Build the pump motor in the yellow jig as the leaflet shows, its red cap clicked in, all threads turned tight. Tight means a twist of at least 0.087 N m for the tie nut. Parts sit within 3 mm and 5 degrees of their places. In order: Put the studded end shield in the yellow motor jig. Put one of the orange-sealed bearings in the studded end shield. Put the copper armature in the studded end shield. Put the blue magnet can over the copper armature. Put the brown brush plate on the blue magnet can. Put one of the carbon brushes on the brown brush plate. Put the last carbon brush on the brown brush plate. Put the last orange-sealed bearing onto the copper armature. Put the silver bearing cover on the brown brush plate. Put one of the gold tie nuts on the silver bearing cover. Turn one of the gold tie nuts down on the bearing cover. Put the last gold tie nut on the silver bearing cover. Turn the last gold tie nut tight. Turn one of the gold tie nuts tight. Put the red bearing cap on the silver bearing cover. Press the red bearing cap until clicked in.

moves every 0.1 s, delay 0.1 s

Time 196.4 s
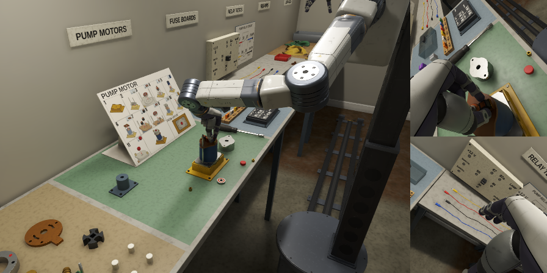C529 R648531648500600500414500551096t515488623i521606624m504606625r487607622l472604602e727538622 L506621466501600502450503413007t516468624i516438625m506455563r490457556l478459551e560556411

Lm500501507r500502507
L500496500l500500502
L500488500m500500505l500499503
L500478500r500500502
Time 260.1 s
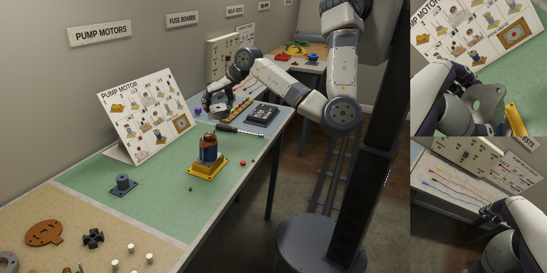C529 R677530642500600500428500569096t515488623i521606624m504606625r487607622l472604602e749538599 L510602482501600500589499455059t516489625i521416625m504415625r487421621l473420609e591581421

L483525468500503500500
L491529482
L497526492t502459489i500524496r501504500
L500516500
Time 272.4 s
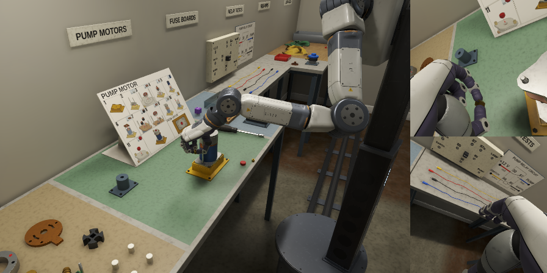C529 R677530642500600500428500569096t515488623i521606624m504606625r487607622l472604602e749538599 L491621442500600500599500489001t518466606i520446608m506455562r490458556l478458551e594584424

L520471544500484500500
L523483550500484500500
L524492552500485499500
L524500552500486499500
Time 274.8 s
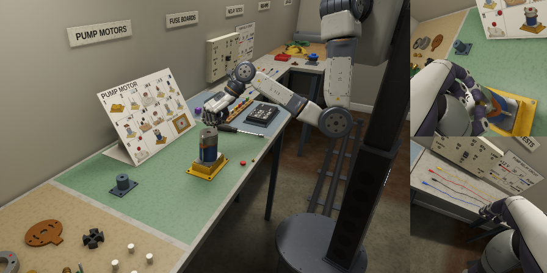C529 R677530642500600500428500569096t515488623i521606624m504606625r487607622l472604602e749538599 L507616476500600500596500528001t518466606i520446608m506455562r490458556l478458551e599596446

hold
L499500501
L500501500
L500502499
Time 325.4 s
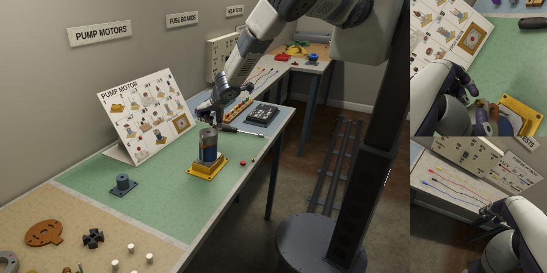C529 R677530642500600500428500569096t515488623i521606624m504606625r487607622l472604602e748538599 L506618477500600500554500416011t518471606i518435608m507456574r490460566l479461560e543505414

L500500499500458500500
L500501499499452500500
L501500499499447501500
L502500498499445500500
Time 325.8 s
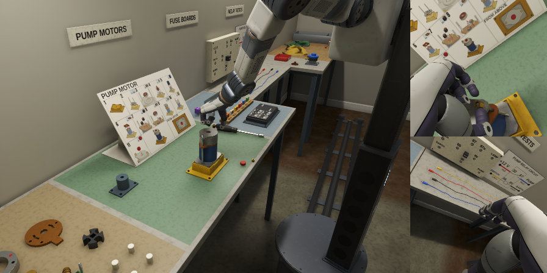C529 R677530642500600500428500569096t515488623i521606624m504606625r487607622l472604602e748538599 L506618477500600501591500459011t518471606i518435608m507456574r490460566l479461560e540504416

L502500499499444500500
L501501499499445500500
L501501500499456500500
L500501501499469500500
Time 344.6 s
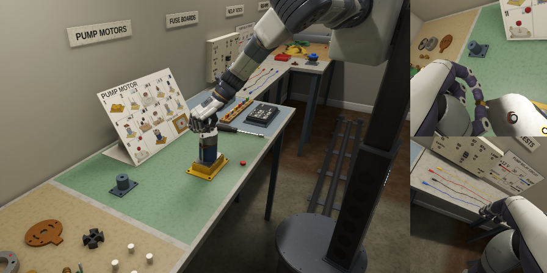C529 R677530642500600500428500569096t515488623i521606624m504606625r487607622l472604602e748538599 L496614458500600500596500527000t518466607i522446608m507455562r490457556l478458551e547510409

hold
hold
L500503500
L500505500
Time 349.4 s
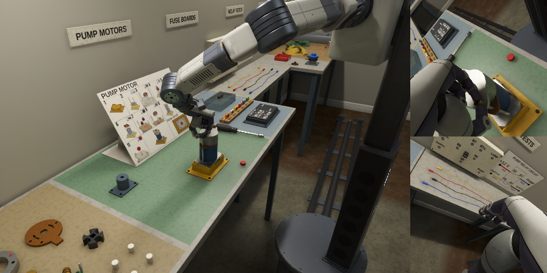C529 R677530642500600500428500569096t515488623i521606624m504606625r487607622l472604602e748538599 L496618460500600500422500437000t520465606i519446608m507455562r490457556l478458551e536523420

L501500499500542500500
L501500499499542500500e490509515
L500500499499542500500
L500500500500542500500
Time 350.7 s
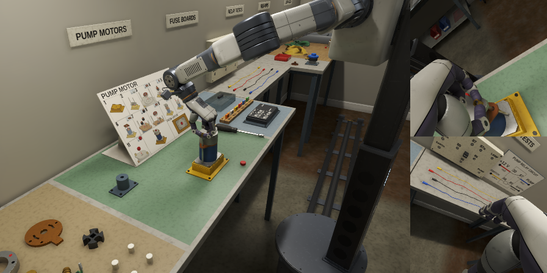C529 R677530642500600500428500569096t515488623i521606624m504606625r487607622l472604602e748538599 L497618460500600500410500543000t518465606i519446608m507455562r490457556l478458551e530531429

Lt500502500i500498500
Lt500504501i498496500
Lt500508500i498490499m500501503r500501502l500501501
Lt500508501i498489499m500501506r500500504l501502505
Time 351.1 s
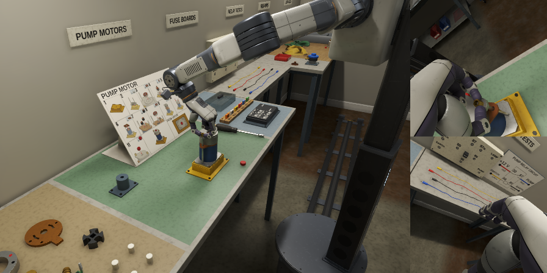C529 R678530642500600500428500569096t515488623i521606624m504606625r487607622l472604602e748538599 L497618460500600500410500543003t518467607i519444608m507455562r490457556l478458551e530531429

Lt500502499i499493499r500501504l500501504
Lt500498499i500498500m500500506r500502507l501502506
Li500501500m500500506r500502505
L500499500r500500503
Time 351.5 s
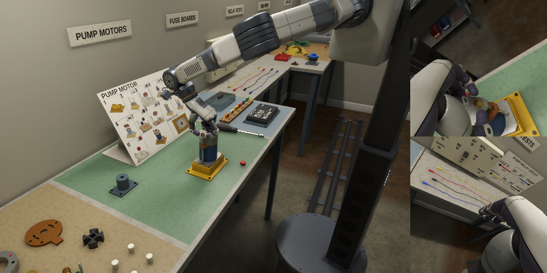C529 R677530642500600500428500569096t515488623i521606624m504606625r487607622l472604602e748538599 L497618460500600500410500543013t518473607i517434607m507456569r490458561l478460555e530531429

L500499500500496500500m500500503r500500502l500500502
L499498500500488500500
L499498500500475500500
L499499501500460500500r500501501
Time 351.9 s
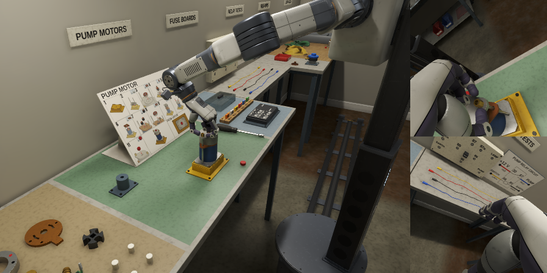C529 R677530642500600500428500569096t515488623i521606624m504606625r487607622l472604602e748538599 L497617460500600500407500538011t518471606i518435607m507456573r490459565l478461559e530531429

L499500501500450500500
L499500500500446500500
L498500500501444500500
L498499499501445501500
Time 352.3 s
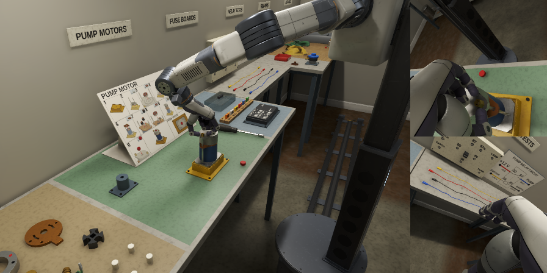C529 R677530642500600500428500569096t515488623i521606624m504606625r487607622l472604602e748538599 L497617460500600499402500480011t518471606i518435607m507456574r490460566l478461559e532529426

L498499499501444501500
L499499499500445500500
L499500499501444500500
L499500499501444500500
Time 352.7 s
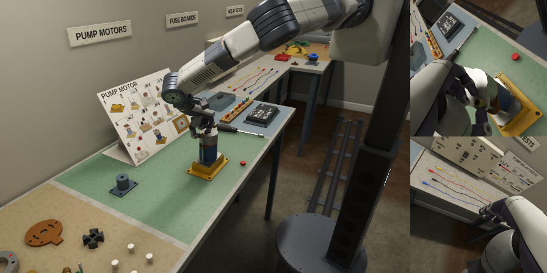C529 R677530642500600500428500569096t515488623i521606624m504606625r487607622l472604602e748538599 L496617460500600499440500420011t518471606i518435607m507456574r490460566l478461559e537521418

L499500498500444501500e519471483
L500500498500444501500
L501500499500444501500
L501500498500445500500
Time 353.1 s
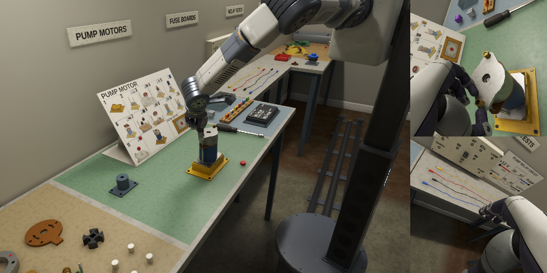C529 R677530642500600500428500569096t515488623i521606624m504606625r487607622l472604602e748538599 L495617460500600500509500400011t518471606i518435607m507456574r490460566l478461559e544510412

L501500498500445500500
L501500498500445501500
L501500499500444501500
L501500499500444501500
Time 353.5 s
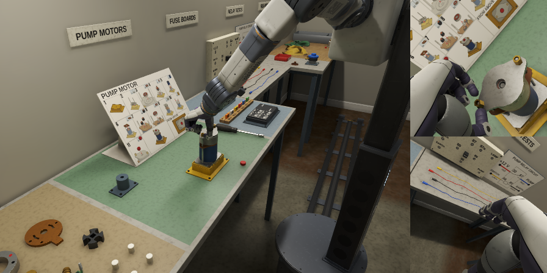C529 R677530642500600500428500569096t515488623i521606624m504606625r487607622l472604602e748538599 L496617459500600500572500431011t518471606i518435607m507456574r490460566l478461559e550504408

L501500498500445500500e494511503
L501500499499445500500
L500500500499445500500
L500500501499445500500
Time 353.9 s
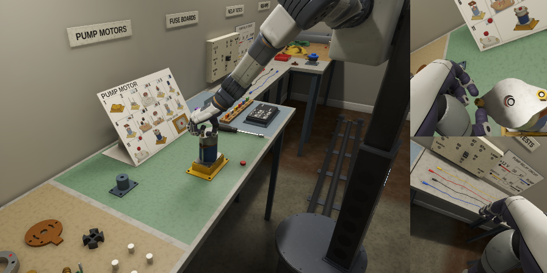C529 R678530642500600500428500569096t515488623i521606624m504606625r487607622l472604602e748538599 L497617458500600501600500497011t518471606i518435607m507456574r490460566l478461559e549508408

L500500500499452500500
L500501500499464500500
L499501500499479500500
L500501501499491500500
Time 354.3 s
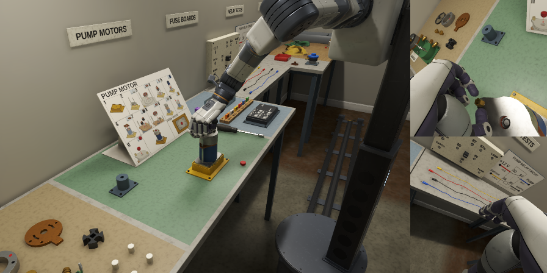C529 R677530642500600500428500569096t515488623i521606624m504606625r487607622l472604602e748538599 L497617458500600500583500556011t518471606i518435607m507456574r490460566l478461559e542516413

hold
hold
hold
L499500500500505500500
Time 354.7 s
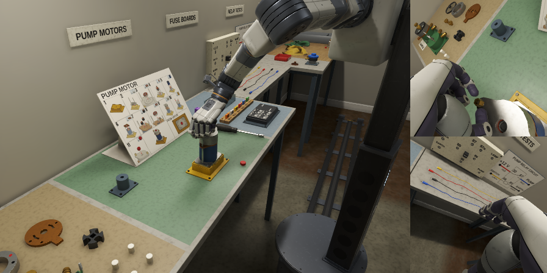C529 R677530642500600500428500569096t515488623i521606624m504606625r487607622l472604602e748538599 L497617458500600500578500563011t518471606i518435607m507456574r490460566l478461559e541517414

L498500500500511500500
L499500499500514500500
L499500499500514500500
L500500499500509500500
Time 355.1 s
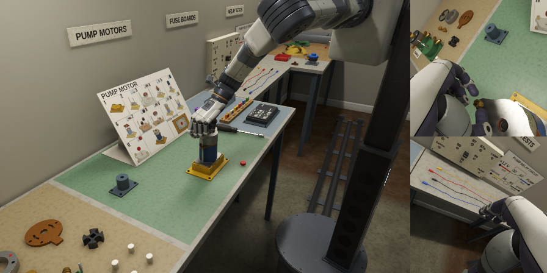C529 R677530642500600500428500569096t515488623i521606624m504606625r487607622l472604602e748538599 L496617458500600499584500554011t518471606i518435607m507456574r490460566l478461559e542516413

hold
hold
hold
Lt500495500i501504500
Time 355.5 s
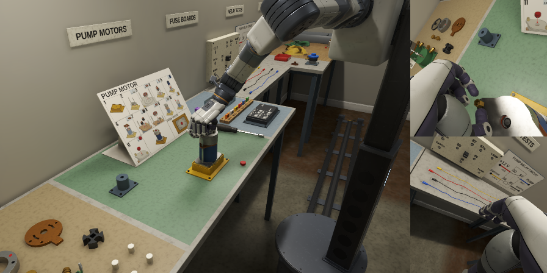C529 R677530642500600500428500569096t515488623i521606624m504606625r487607622l472604602e748538599 L497617458500600499588500547011t518471606i518435607m507456574r490460566l478461559e543515412

hold
Li501505500
Li500505500
Lt500503500
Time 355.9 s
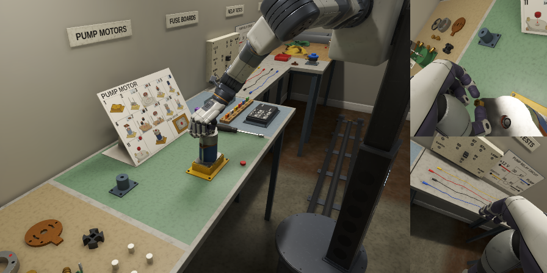C529 R677530642500600500428500569096t515488623i521606624m504606625r487607622l472604602e748538599 L497617458500600499588500547005t518467606i518439607m507456574r490460566l478461559e543515412

Lt500504500i500504500
Li501505500
hold
Li500502500
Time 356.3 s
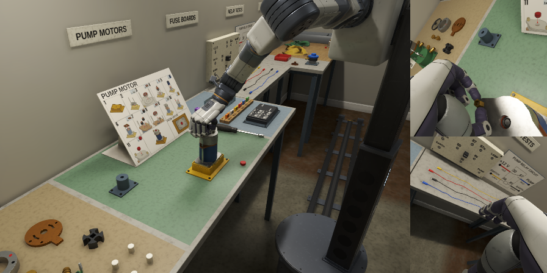C529 R677530642500600500428500569096t515488623i521606624m504606625r487607622l472604602e748538599 L496617458500600499588500547005t518470606i519444608m507456574r490460566l478461559e543515412

Lt500496499i500502498
Lt501490496i501507495m500500497r500500497l501500498
Lt501485493i502512492
Lt502487493i503513491m500500497r500500497l501499497
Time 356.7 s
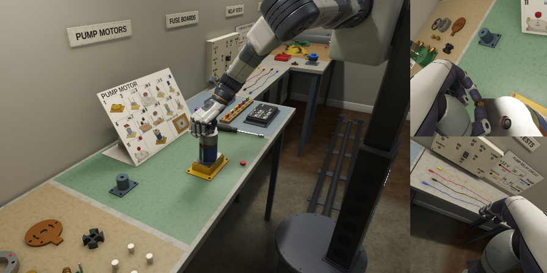C529 R677530642500600500428500569096t515488623i521606624m504606625r487607622l472604602e748538599 L496617458500600499588500547001t518466605i519445607m507456572r490460565l479461558e543515412

Lt501486493i503515491m500500497r500500497
L500500501501505500500m500500497r500500497l500500498
L500500501500512500500m500500497r500500497l500500498
L499500501500523500500m500500497r500500497l500500498
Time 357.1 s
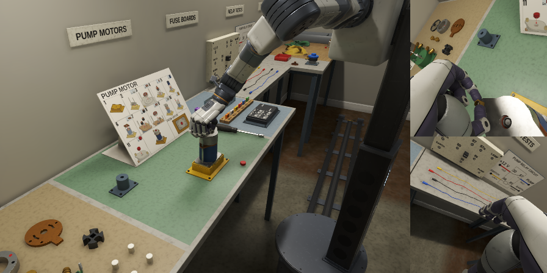C529 R677530642500600500428500569096t515488623i521606624m504606625r487607622l472604602e748538599 L496617458500600500590500544000t518466606i519445608m507456568r490460561l479460556e543514412

L499501501500533500500
L499501501501540500500m500500497r500499497l500499498
L499500501500543500500e515486490
L499501501500543500500
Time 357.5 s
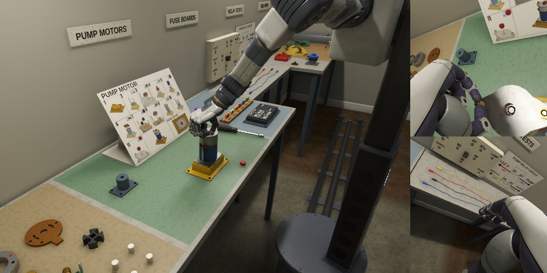C529 R678530642500600500428500569096t515488623i521606624m504606625r487607622l472604602e748538599 L496617458500600500600500502000t518466606i519445608m507456565r490460558l479459553e547510409

L499501501500544500500m500499498r499499499l500499498
L499501501500544500500
L499501501500544500500
L499500501500543500500r500498499
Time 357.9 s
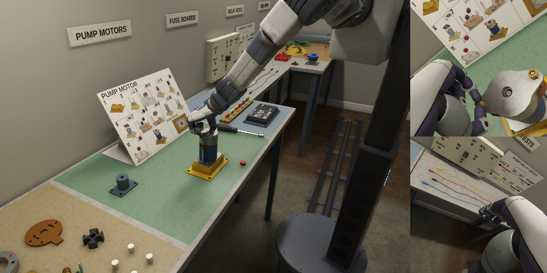C529 R678530642500600500428500569096t515488623i521606624m504606625r487607622l472604602e748538599 L496617459499600500585500448000t518466606i519445608m507455563r490459557l478458551e551506407

L500500501500543499500
L500501501500544499500
L500501501500544500500
L500501501500544500500
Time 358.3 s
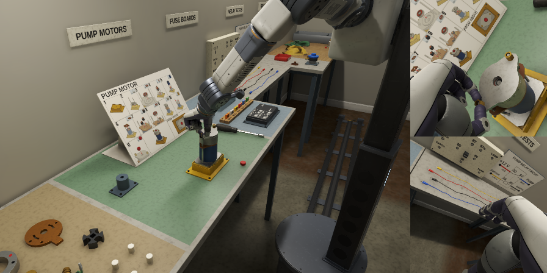C529 R677530642500600500428500569096t515488623i521606624m504606625r487607622l472604602e748538599 L495617459500600500543500410000t518466606i519445608m507455563r490457556l478458551e548505409

L500501501500543500500
L500501501500543500500
L501501501500543500500
L501501500500544500500
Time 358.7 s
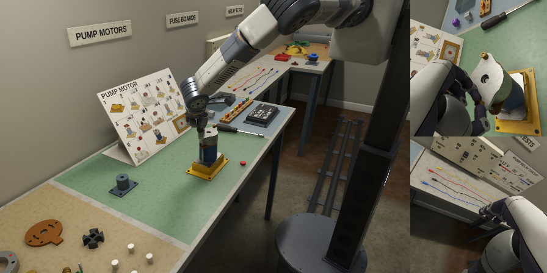C529 R677530642500600500428500569096t515488623i521606624m504606625r487607622l472604602e748538599 L496617460499600500488500401000t518466606i519445608m507455563r490457556l478458551e543511413

L501501500499544499500
L501501500499543500500
L501501500499543500500
L501501500500544500500
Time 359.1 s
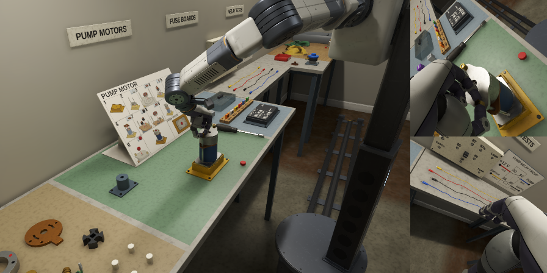C529 R677530642500600500428500569096t515488623i521606624m504606625r487607622l472604602e748538599 L496617460499600500436500423000t518466606i519445608m507455563r490457556l478458551e537520418

L500501499500544500500i504516489
L500501499500544500500
L500501499500543500500
L500501499499543500500
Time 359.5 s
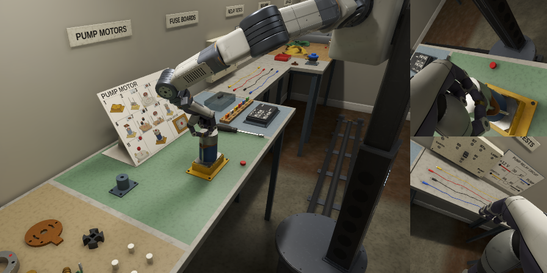C529 R678530642500600500428500569096t515488623i521606624m504606625r487607622l472604602e748538599 L497617460500600500405500470000t518466606i519445608m507455563r490457556l478458551e533527424

L500501499500543500500
L500501499500543500500
L500501499500543500500
L499501499500539500500
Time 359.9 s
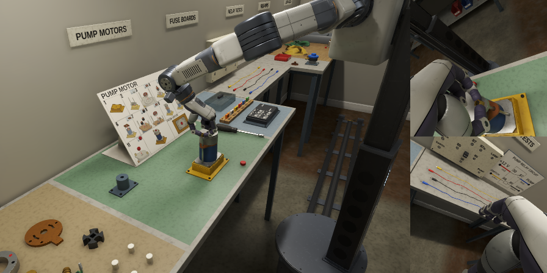C529 R678530642500600500428500569096t515488623i521606624m504606625r487607622l472604602e748538599 L497617460500600500403500526000t518466606i519445608m507455563r490457556l478458551e530531428

L499501499500531500500
L499501499500519501500
L498500500500509501500
hold
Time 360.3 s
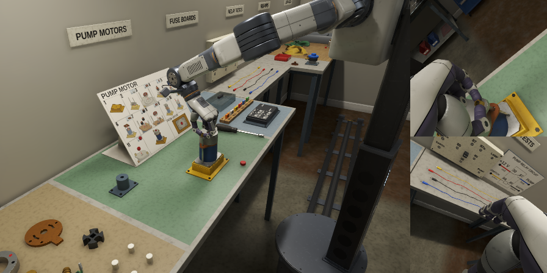C529 R678530642500600500428500569096t515488623i521606624m504606625r487607622l472604602e748538599 L498617460500600499419500558000t518466606i519445608m507455563r490457556l478458551e530531430

hold
Lt501490495i503513492
Lt500496498i501505497
Lt500501500i500499500
Lt500504500i500497500
Lt500506500i499495500
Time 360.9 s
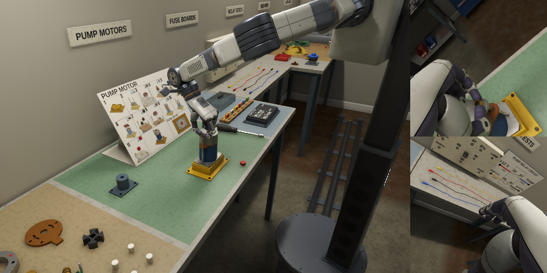C529 R678530642500600500428500569096t515488623i521606624m504606625r487607622l472604602e748538599 L497617459500600499420501559002t518466606i518444609m507455563r490457556l478458551e530531430

Lt500508502i499490499m500501505r500502504l500502504
Lt500502500i499491499m500501506r500501504l500501503
Li500495499m500500506r500502507l501502506
L501500500i500500499m499500506
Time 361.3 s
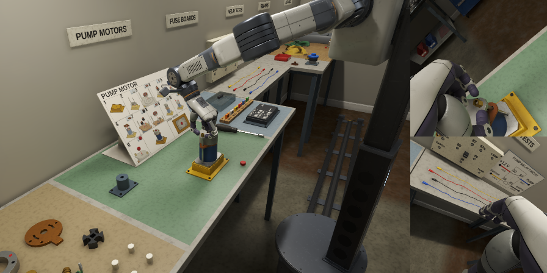C529 R677530642500600500428500569096t515488623i521606624m504606625r487607622l472604602e748538599 L497617459500600499419500559013t518472607i517434608m507456568r490459559l478460554e530531430

Li500502500m499500505r500500504l500500503
L501500500500499500500m500501504r500500502l500500502
L500500501500492500500m500500502r500500502l500500502
L500500501500483500500
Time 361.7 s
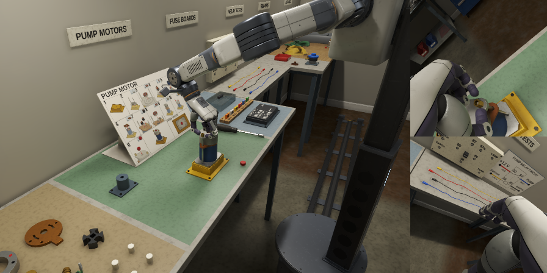C529 R677530642500600500428500569096t515488623i521606624m504606625r487607622l472604602e748538599 L497617460500600499419500558010t518471606i518435608m506457573r490459564l478460558e530531429

L499500501501468500500m500500501
L499500501501455500500r500500501
L498500500501446500500
L498500500500444500500
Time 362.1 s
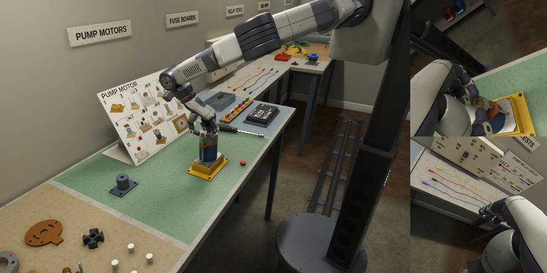C529 R677530642500600500428500569096t515488623i521606624m504606625r487607622l472604602e748538599 L497617460500600500401500517010t518471606i518435608m506457574r490459566l478461559e530531429

L498500499500444500500
L498499500500444500500
L499499500501445500500
L499499500501445501500
